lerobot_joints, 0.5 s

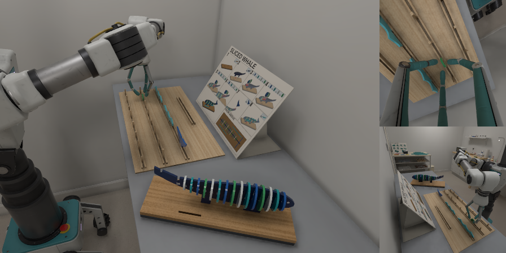R joints 118 -6 -104 67 -67 83 130, 522 216 898, 0 0 -100, -50 87 0, 30, tips 0 -22 199, 18 10 200, -19 11 199. Torso joints 225. Base. Camera 386 -779 1429, 29 76 -59, 95 -32 5
{"j1.pos": 117.9, "j2.pos": -6.3, "j3.pos": -104.4, "j4.pos": 67.5, "j5.pos": -66.7, "j6.pos": 82.6, "j7.pos": 129.9, "grip.pos": 17, "thumb_x.pos": 0.0, "thumb_y.pos": -22.1, "thumb_z.pos": 199.1, "index_x.pos": 18.0, "index_y.pos": 10.5, "index_z.pos": 199.6, "middle_x.pos": -18.7, "middle_y.pos": 10.6, "middle_z.pos": 199.3, "t1.pos": 224.9, "forward.pos": 0.0, "left.pos": 0.0, "turn_left.pos": 0.0}

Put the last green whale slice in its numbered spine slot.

{"j1.pos": 117.2, "j2.pos": -6.3, "j3.pos": -104.9, "j4.pos": 67.8, "j5.pos": -67.2, "j6.pos": 81.8, "j7.pos": 130.1, "grip.pos": 8, "thumb_x.pos": 0.0, "thumb_y.pos": -14.2, "thumb_z.pos": 199.0, "index_x.pos": 9.3, "index_y.pos": 5.8, "index_z.pos": 199.6, "middle_x.pos": -11.0, "middle_y.pos": 6.8, "middle_z.pos": 199.3, "t1.pos": 225.0, "forward.pos": -0.2, "left.pos": 0.2, "turn_left.pos": 0.0}
